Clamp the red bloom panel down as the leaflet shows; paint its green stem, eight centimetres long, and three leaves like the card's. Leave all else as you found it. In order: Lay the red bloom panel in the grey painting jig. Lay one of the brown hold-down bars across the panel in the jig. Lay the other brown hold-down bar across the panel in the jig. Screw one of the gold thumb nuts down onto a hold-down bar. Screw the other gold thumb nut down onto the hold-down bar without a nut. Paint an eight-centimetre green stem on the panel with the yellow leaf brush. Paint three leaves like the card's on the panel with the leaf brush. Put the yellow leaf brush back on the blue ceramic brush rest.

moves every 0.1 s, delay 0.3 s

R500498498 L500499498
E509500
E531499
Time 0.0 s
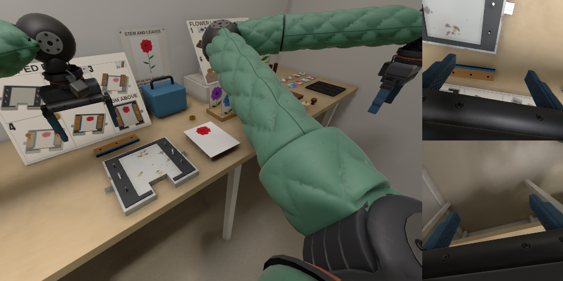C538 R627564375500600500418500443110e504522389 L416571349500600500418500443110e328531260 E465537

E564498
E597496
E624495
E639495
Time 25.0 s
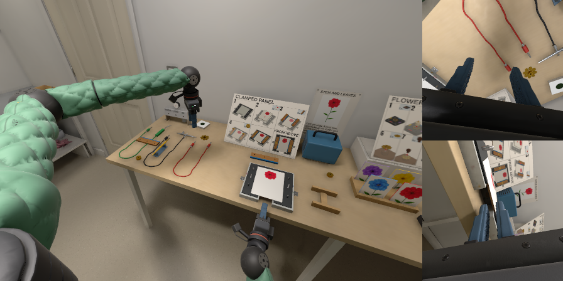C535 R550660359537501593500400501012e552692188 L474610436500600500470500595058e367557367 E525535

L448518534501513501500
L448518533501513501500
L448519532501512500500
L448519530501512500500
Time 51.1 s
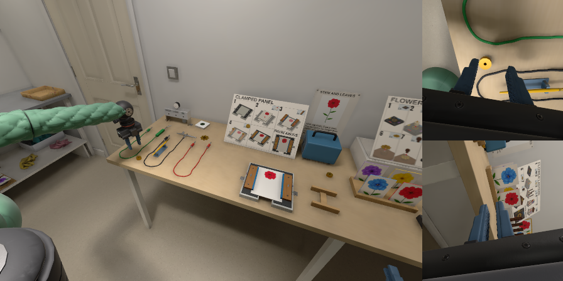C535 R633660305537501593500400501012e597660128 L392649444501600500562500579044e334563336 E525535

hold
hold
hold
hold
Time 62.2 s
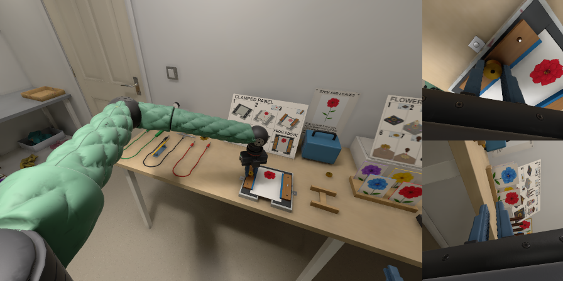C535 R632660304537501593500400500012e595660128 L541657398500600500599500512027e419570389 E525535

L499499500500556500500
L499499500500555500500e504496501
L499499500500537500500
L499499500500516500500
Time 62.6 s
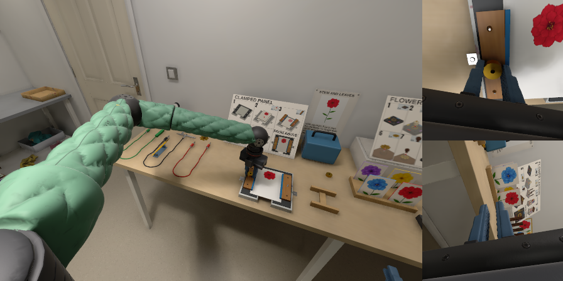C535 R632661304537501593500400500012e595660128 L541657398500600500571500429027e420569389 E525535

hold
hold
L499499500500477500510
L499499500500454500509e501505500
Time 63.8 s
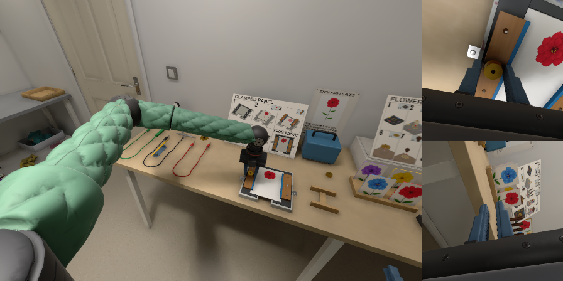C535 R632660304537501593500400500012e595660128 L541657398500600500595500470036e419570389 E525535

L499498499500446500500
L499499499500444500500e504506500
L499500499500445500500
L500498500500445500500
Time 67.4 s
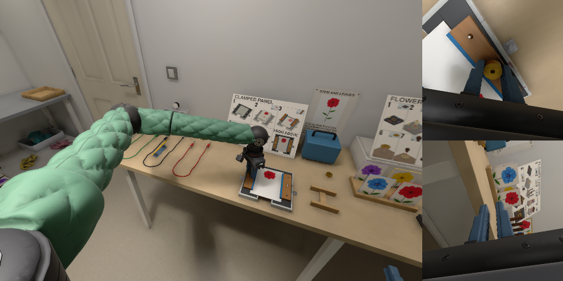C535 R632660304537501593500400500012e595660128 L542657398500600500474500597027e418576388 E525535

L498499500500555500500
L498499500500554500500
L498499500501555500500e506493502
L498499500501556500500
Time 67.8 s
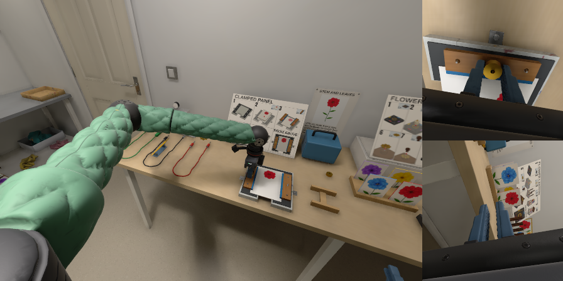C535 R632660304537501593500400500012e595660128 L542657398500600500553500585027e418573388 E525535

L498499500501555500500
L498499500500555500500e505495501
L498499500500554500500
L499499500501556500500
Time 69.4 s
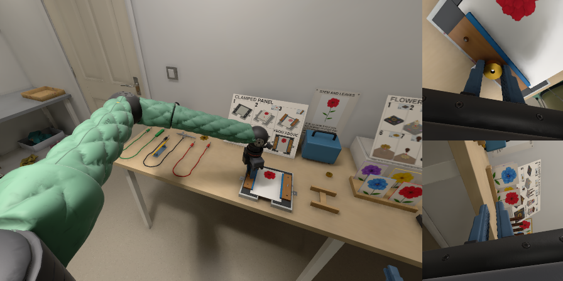C535 R632660304537501593500400500012e595660128 L541657398500600500533500406027e420567389 E525535

L499498499500445500500
L500498499500445500500
L499499499500446500500e501509499
L499499500501445500500
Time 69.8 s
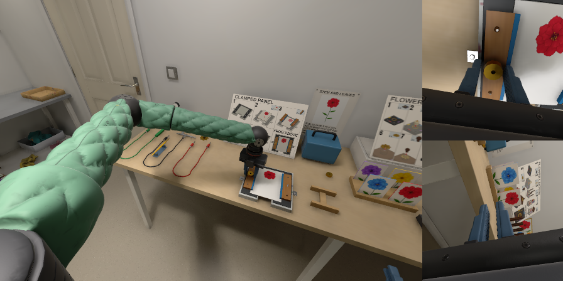C535 R632661304537501593500400500012e595660128 L541657398500600500587500450036e420569389 E525535

L499498500500444500500e503505500
L499500499500445500500
L499498500500446500500
L499499499500445500500e501509499
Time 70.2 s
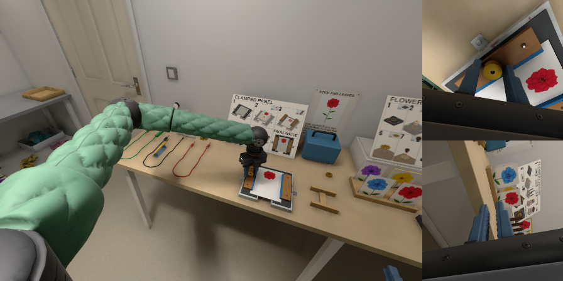C535 R632661304537501593500400500012e595660128 L541658398500600500592500539036e419572389 E525535

L499499499500444500500
L499498499500445500500e501508499
L499499499500445500500
L499499500500444500500e501508499
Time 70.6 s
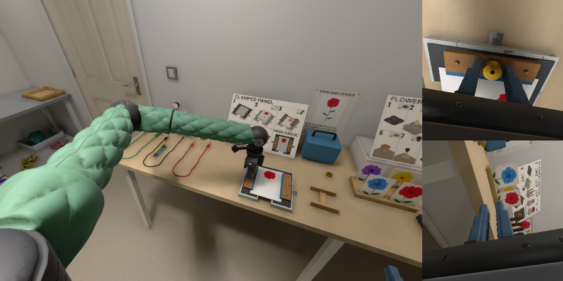C535 R632660304537501593500400500012e595660128 L541657398500600500535500594036e418574388 E525535

L499499500500445500500
L499498500500445500500e501508499
L499499499500445500500
L499498499500444500500e501508499
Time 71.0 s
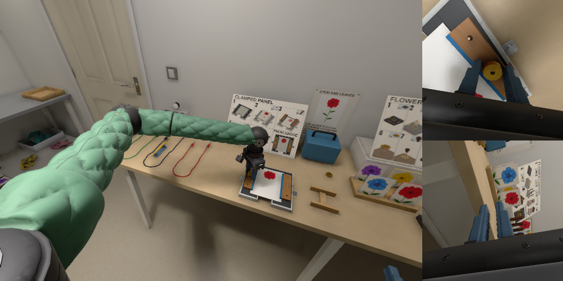C535 R632661304537501593500400500012e595660128 L541658398500600500456500590036e418577388 E525535

L499499499500445500500
L499499500500446500500e502508499
L499499499500445500500
L499498499501444500500
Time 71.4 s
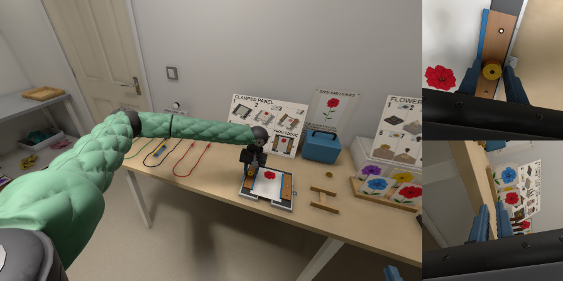C535 R632660304537501593500400500012e595660128 L541657398500600500408500539036e418580387 E525535

L499499499501446500500e501510498
L499499500500445499500
L499499500500445499500e501510498
L499499499500465500480
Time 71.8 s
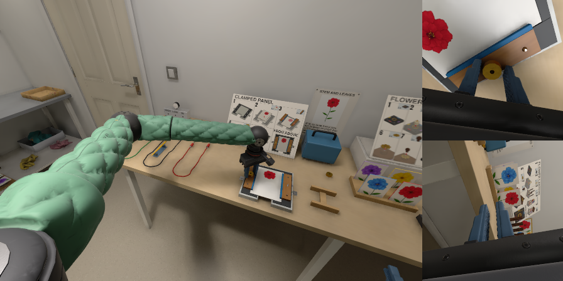C535 R632660304537501593500400500012e596660128 L541657398500600500413500450036e417584386 E525535

L499498499500509500500
L499499499500541500500e504494502
L499499499500555500500
L499499499500556500500e505490503
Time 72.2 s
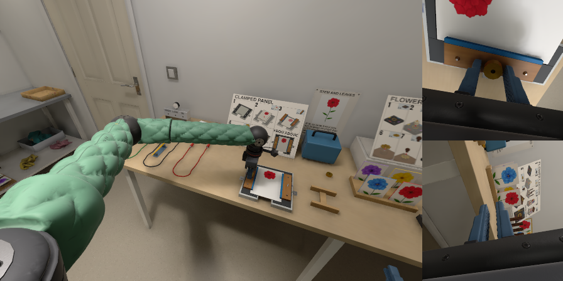C535 R632660304537501593500400500012e596660128 L541657398500600500466500406036e417587386 E525535

L499499499500556500500
L499499499500556500500
L499499499500555500500e504493502
L499499499500555500500
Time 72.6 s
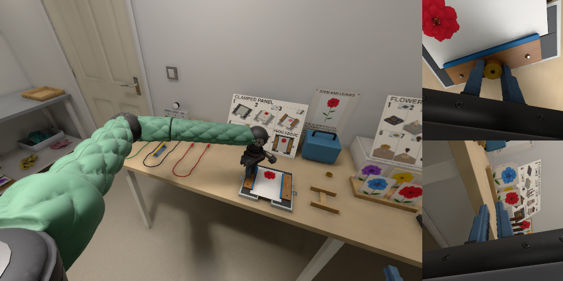C535 R632660304537501593500400500012e595660128 L541657398500600500414500449027e417584386 E525535

L498499499500556500500
L498499499500555500500e503492502
L498499499500555500500
L498499499500554500500
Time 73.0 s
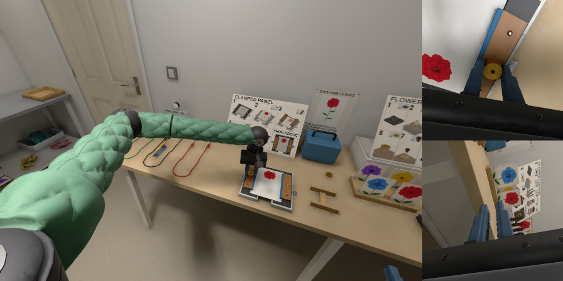C535 R632660304537501593500400500012e595660128 L542657398500600500404500529027e418580387 E525535

L498499499500555500500e505493502
L498499499500556500500
L498499499500555500500
L498499499500555500500e504496501
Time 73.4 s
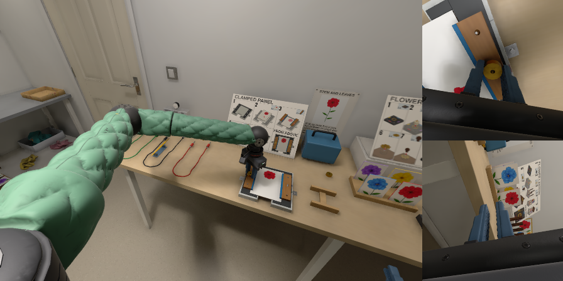C535 R632660304537501593500400500012e595660128 L542657398500600500454500589027e418577388 E525535

L498499500500556500500
L498499500500556500500e503494501
L498499500500555500500
L498499500500555500500e505493502
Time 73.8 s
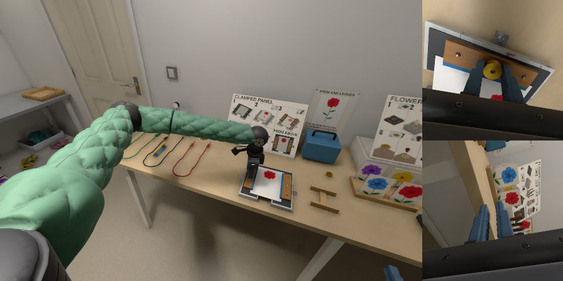C535 R632660304537501593500400500012e595660128 L542657398500600500534500594027e419574388 E525535

L498499500500556500500
L498499500501556500500
L498499500501554500500e505495501
L498499500500555500500
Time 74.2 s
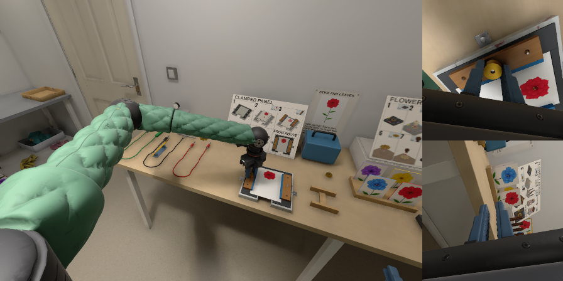C535 R632661304537501593500400500012e595660128 L542657398500600500592500540027e419571389 E525535

L499499500500556500500
L499499500500556500500e504496501
L499499500500555500500
L499499500500554500500e504496501
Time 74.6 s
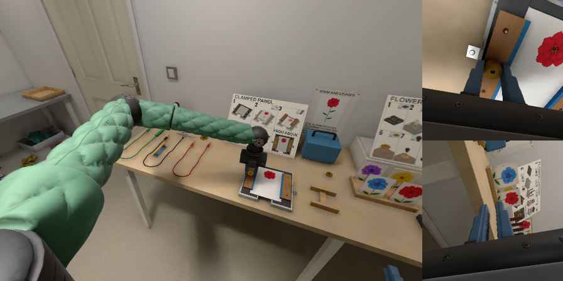C535 R632660304537501593500400500012e595660128 L541657398500600500592500461027e420569389 E525535

L499499500500537500500
hold
L499499500500503500500
hold
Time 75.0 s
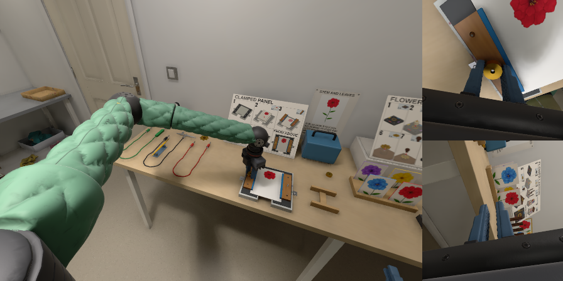C535 R632660304537501593500400500012e595660128 L541657398500600500544500410027e421567389 E525535

hold
L499499500500477500510
L499499500500454499509e503505500
L499499500500444499500
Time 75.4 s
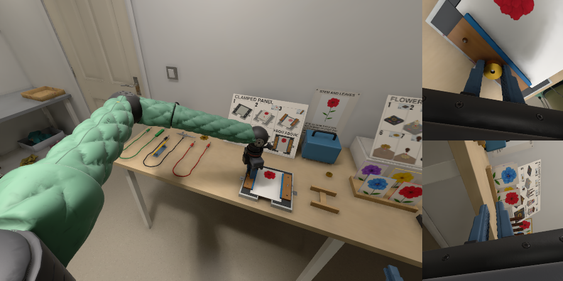C535 R632660304537501593500400500012e596660128 L541657398500600500521500402027e421566389 E525535

L499499500500445500500
L499499499500445500500e504506500
L499498499500444500500
L499498499500444500500
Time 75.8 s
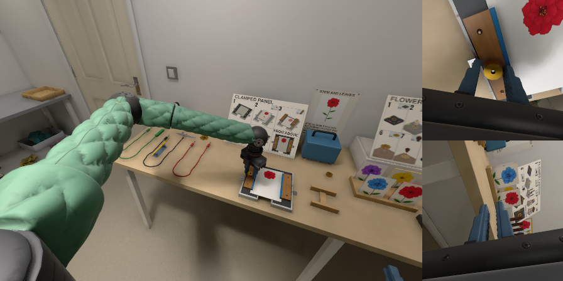C535 R632660304537501593500400500012e596660128 L541657399500600500567500426036e420567389 E525535

L499499499500445500500e503507500
L500499500500445500500
L500498499500444500500
L499499499500445500500e501508499
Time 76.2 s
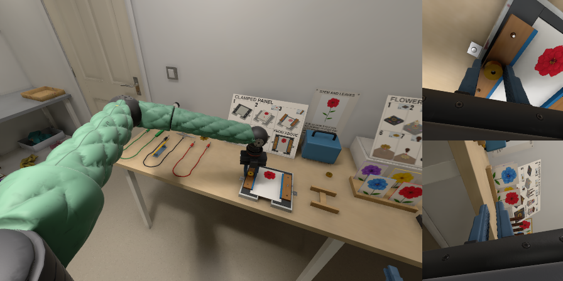C535 R632660304537501593500400500012e595660128 L541658398500600500600500499036e419570389 E525535

L498499499500444500500
L499499500500445500500
L499499499500445500500e501509499
L499498500500445500500
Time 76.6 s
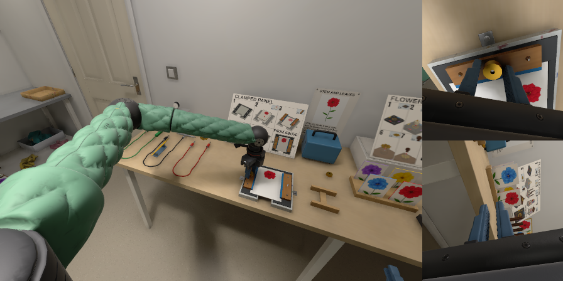C535 R632660304537501593500400500012e596660128 L541657398500600500570500572036e419572388 E525535

L499499499500445500500e503505500
L499500499500445500500
L499498500500444500500
L499498499500444500500e502509499
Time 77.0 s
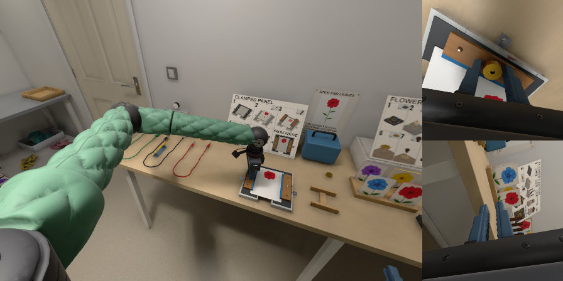C535 R632661304537501593500400500012e595660128 L541658398500600500495500600036e418576388 E525535

L499498499500445500500
L499499499500445500500
L499499500500445499500e501511498
L499499500500445499500
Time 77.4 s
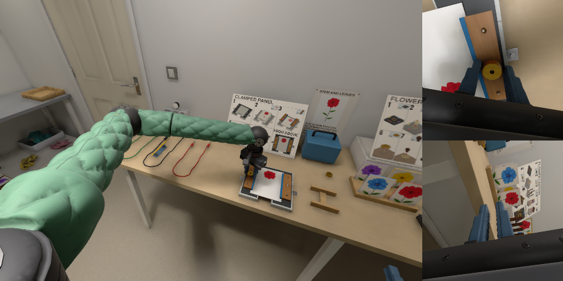C535 R632660304537501593500400500012e596660128 L541657398500600500431500573036e418578388 E525535

L499499499500444500500e502507499
L499499499500446500500
L499498500500444500500
L499499499500446500500e502511498
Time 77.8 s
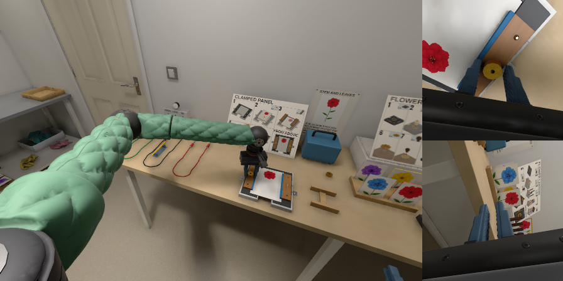C535 R632660304537501593500400500012e595660128 L541657398500600500401500489036e417582387 E525535

L499499499500445500500
L499498500500465500480
L499499499500507500500e503499501
L499499499501541500500
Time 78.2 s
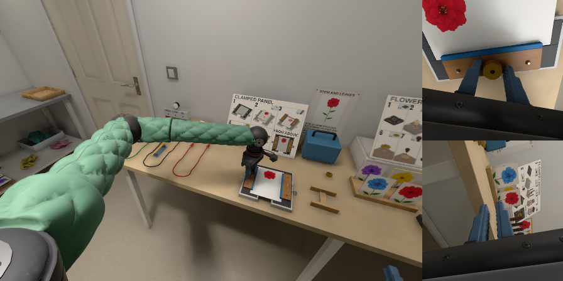C535 R632660304537501593500400500012e595660128 L541658398500600500439500421036e417586386 E525535

L499499499501555500500e505490503
L499499499500557500500
L499499499500556500500
L499499499500556500500e504493502
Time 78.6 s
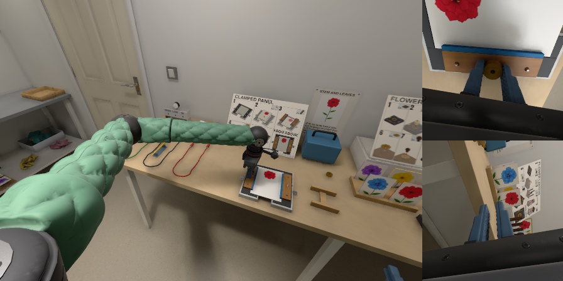C535 R632660304537501593500400500012e596660128 L541657398500600500450500414027e417586386 E525535

L499499499500556500500
L499499499500555500500e504493502
L498499499500555500500
L498499499500556500500e504493502
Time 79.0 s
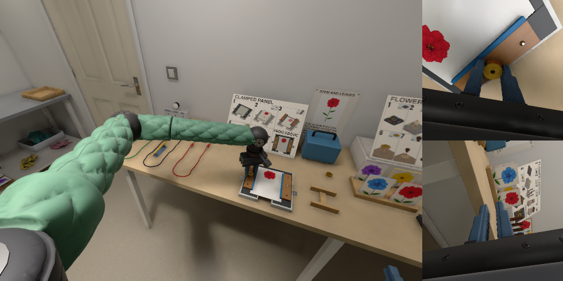C535 R632660304537501593500400500012e595660128 L541658399500600500402500478026e417582387 E525535

L498499499500556500500
L498499499500555500500e505493502
L498499499500555500500
L498499499500555500500e505492502
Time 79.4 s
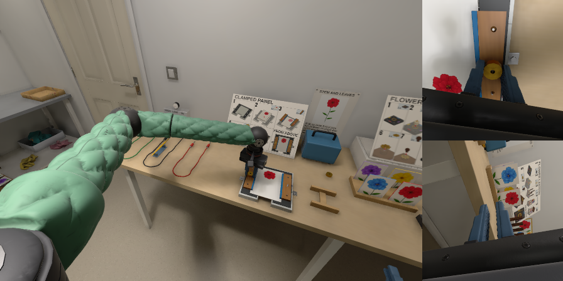C535 R632660304537501593500400500012e595660128 L542658398500600500424500565026e418579387 E525535

L498499499500556500500
L498499499501555500500
L498499500501555500500e503496501
L498499500500555500500
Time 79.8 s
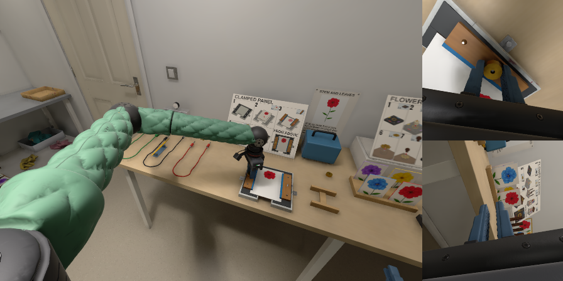C535 R632660304537501593500400500012e595660128 L542658398501600500494500600026e418575388 E525535

L498499500500555501500e506493502
L498499500501556500500
L498499500501556500500
L498499500500555500500e504495501
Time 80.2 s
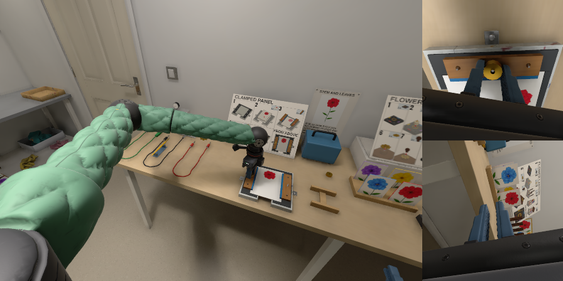C535 R632660304537501593500400500012e595660128 L542658398501600500569500573026e419573389 E525535

L498499499500555500500
L499499499500555500500
L498499499501555500500e504496501
L498499499501556500500
